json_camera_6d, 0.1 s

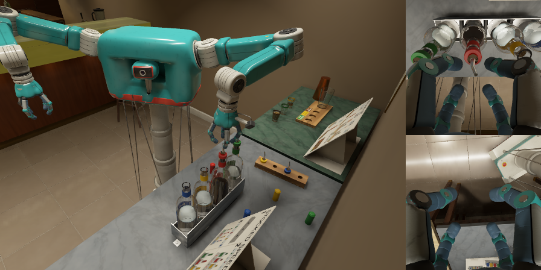R -641 -91 882, -1 81 59, 100 2 -2, 56, tips 0 -35 123, 34 0 123, 0 35 123, -35 0 123. L 73 19 765, -2 80 60, 4 60 -80, 41, tips 0 27 122, 26 0 122, 0 -27 123, -26 0 122. Base. Camera 814, 2 -81 -59
{"right": {"position": [-0.641, -0.091, 0.882], "rotation": [0.027, -0.592, 0.806, 1.000, 0.024, -0.016], "gripper": 0.056, "thumb": [0.000, -0.035, 0.123], "index": [0.034, 0.000, 0.123], "middle": [0.000, 0.035, 0.123], "ring": [-0.035, 0.000, 0.123]}, "left": {"position": [0.073, 0.019, 0.765], "rotation": [0.999, -0.004, 0.042, 0.036, 0.601, -0.798], "gripper": 0.041, "thumb": [0.000, 0.027, 0.122], "index": [0.026, 0.000, 0.122], "middle": [0.000, -0.027, 0.123], "ring": [-0.026, 0.000, 0.122]}, "base": [0.000, 0.000, 0.000]}

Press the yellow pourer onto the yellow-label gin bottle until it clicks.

{"right": {"position": [-0.641, -0.091, 0.882], "rotation": [0.027, -0.592, 0.805, 1.000, 0.024, -0.016], "gripper": 0.056, "thumb": [0.000, -0.035, 0.123], "index": [0.035, 0.000, 0.123], "middle": [0.000, 0.035, 0.124], "ring": [-0.034, 0.000, 0.123]}, "left": {"position": [0.083, -0.006, 0.759], "rotation": [0.999, 0.000, 0.039, 0.031, 0.607, -0.794], "gripper": 0.056, "thumb": [0.000, 0.035, 0.123], "index": [0.035, 0.000, 0.123], "middle": [0.000, -0.035, 0.123], "ring": [-0.035, 0.000, 0.123]}, "base": [0.000, 0.000, 0.000]}
